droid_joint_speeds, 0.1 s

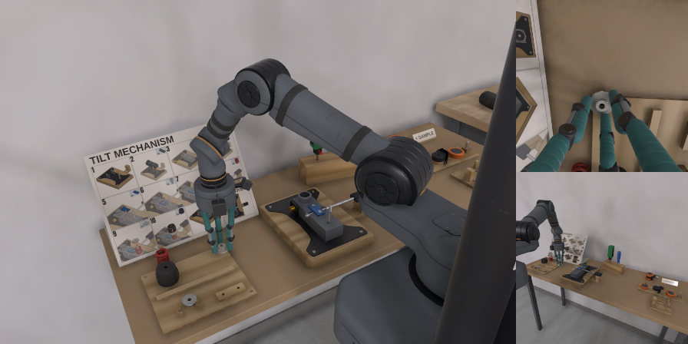R joints -2 -24 61 84 -10 40 -120, 607 192 26, 0 0 -100, -71 -71 -1, 32. Torso joints 827. Base. Camera -222 477 772, 77 -38 -52, -47 -88 -5

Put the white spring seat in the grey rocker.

[-0.01, 0.01, 0.01, -0.03, 0.00, 0.03, -0.01, 0.93, 0.000, 0.000, 0.000, 0.00]
